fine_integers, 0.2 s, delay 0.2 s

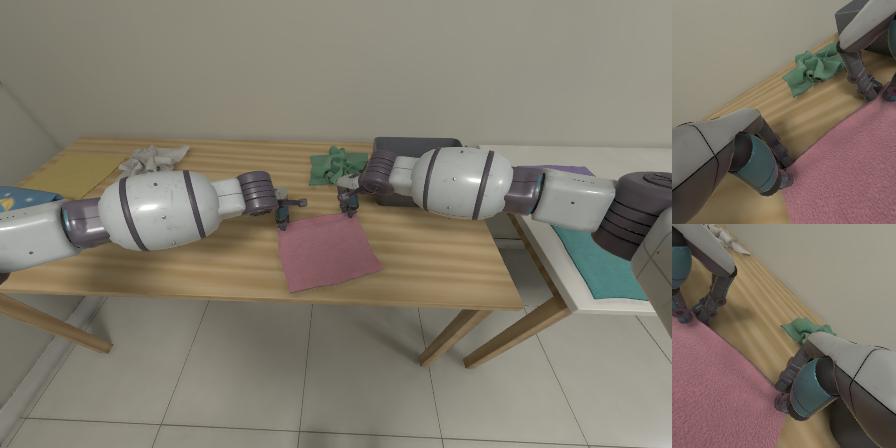R 795 -40 803, 1 0 -100, 90 43 1, 5, tips 21 41 154, 30 65 155, 6 69 155. L 742 166 803, 0 0 -100, -99 -11 0, 6, tips 21 -42 154, 30 -68 156, 6 -68 155. Base. Head 0 49. Camera 210 0 1397, 66 0 -75, 0 -100 0
79546,-4030,80268,16722,26565,99,524,2094,4150,15351,2971,6540,15508,597,6887,15466,74208,16565,80293,-23400,20923,-6,553,2081,-4208,15367,2954,-6755,15564,596,-6847,15485,0,0,0,-12,8507

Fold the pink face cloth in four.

79228,-4295,80014,16734,26535,129,0,2095,4536,15320,2980,6303,15439,595,6174,15387,73840,16559,79901,-23402,20900,7,0,2198,-5197,15203,2968,-5729,15352,594,-6188,15404,1,7,1,-17,8507
